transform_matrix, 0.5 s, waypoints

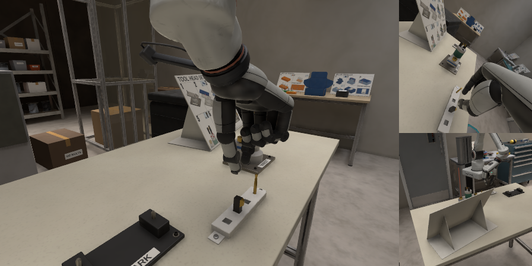R 485 -296 122, -3 -9 -100, -34 -94 10, 5, tips 21 47 176, 22 85 178, 9 62 105, -14 57 94, -30 56 84. Base. Camera 417 90 296, 36 -88 -30, -93 -38 0
matrix: 0.942 -0.335 -0.028 0.485 -0.337 -0.937 -0.091 -0.296 0.004 0.095 -0.995 0.122; gripper: 0.005; thumb: 0.021 0.047 0.176; index: 0.022 0.085 0.178; middle: 0.009 0.062 0.105; ring: -0.014 0.057 0.094; little: -0.030 0.056 0.084
base: 0.000 0.000 0.000

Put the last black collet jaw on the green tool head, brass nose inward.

matrix: 0.941 -0.338 -0.031 0.483 -0.339 -0.938 -0.066 -0.280 -0.006 0.073 -0.997 0.078; gripper: 0.006; thumb: 0.022 0.048 0.177; index: 0.022 0.084 0.178; middle: 0.009 0.061 0.105; ring: -0.014 0.056 0.092
